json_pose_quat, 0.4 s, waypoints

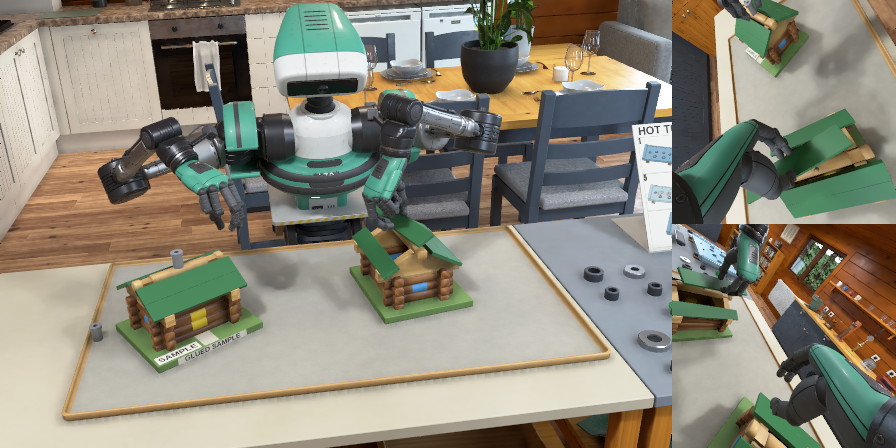R 548 -244 1038, 21 18 -96, 73 63 27, 31, tips 15 24 124, 24 70 126, 6 70 125, -10 40 66, -21 39 60. L 553 90 1020, -12 42 -90, -31 85 43, 23, tips 15 -29 124, 23 -66 124, 7 -68 125, -10 -43 56, -22 -42 51. Base. Camera 1852 -193 1627, -90 11 -42, 14 99 -4
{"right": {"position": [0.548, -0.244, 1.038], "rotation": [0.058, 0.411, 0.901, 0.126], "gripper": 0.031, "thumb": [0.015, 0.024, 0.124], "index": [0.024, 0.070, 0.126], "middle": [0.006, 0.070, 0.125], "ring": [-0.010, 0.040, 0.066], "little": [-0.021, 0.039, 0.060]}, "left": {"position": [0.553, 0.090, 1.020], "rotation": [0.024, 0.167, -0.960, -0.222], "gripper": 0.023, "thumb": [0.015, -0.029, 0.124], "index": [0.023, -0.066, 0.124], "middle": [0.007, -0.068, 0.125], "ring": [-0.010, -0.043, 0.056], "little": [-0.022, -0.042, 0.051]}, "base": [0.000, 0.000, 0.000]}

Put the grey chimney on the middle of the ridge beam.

{"right": {"position": [0.558, -0.330, 1.047], "rotation": [0.049, 0.543, 0.835, 0.079], "index": [0.024, 0.069, 0.126], "middle": [0.007, 0.070, 0.125], "ring": [-0.010, 0.040, 0.065]}, "left": {"position": [0.524, 0.074, 0.989], "rotation": [0.013, 0.090, -0.963, -0.255], "gripper": 0.008, "thumb": [0.016, -0.035, 0.122], "index": [0.023, -0.064, 0.124], "middle": [0.006, -0.064, 0.124], "ring": [-0.010, -0.042, 0.056]}}
